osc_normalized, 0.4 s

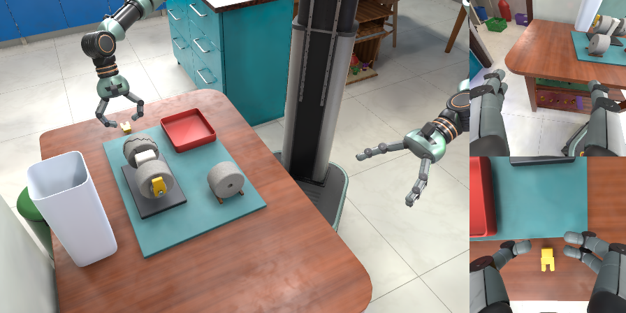R 433 -466 52, 24 28 -93, 76 -65 0, 45, tips 0 -32 129, 12 30 131, -12 30 131. L 447 274 119, 70 -56 -44, -61 -79 4, 126, tips 0 75 145, 12 -74 147, -12 -74 147. Base. Camera 1097 188 731, -66 -29 -69, -38 92 -3

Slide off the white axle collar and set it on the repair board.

[0.100, 0.125, 0.122, 0.349, -0.297, 0.000, 0.28, 0.000, 0.000, 0.000, 0.000, 0.000, 0.000, 0.000, 0.000, 0.000, 0.000, 0.000, 0.000, 0.000, 0.000, 0.000, -1.00, 0.000, 0.000, 0.000, 0.000, 0.000, 0.000, 0.000, 0.000, 0.000, 0.000, 0.000, 0.000]
